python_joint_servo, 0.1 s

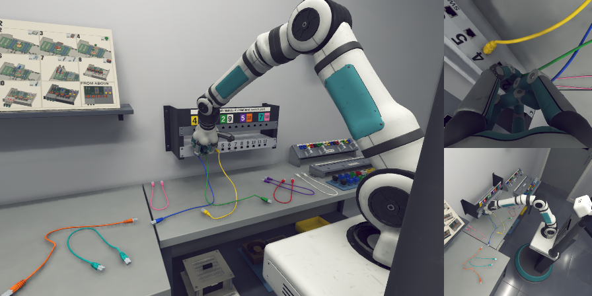R joints -15 27 94 -26 33 -53, 733 124 1025, 51 -11 -85, 7 99 -9, 5, tips 0 -6 141, -14 5 115, 5 9 137, -8 14 141, 20 7 90. Torso joints 654. Base. Camera -143 447 1308, 87 -40 -27, -41 -91 2
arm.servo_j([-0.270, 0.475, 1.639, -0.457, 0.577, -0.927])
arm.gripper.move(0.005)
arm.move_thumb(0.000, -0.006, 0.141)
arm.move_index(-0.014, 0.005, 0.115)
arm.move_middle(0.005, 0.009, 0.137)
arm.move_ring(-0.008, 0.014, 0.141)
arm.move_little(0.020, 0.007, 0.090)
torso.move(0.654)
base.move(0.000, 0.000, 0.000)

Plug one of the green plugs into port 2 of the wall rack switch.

arm.servo_j([-0.271, 0.470, 1.646, -0.455, 0.578, -0.929])
arm.gripper.move(0.000)
arm.move_thumb(0.000, 0.002, 0.135)
arm.move_index(-0.019, 0.006, 0.107)
arm.move_middle(0.002, 0.002, 0.133)
arm.move_ring(-0.004, 0.007, 0.137)
arm.move_little(0.020, 0.007, 0.093)
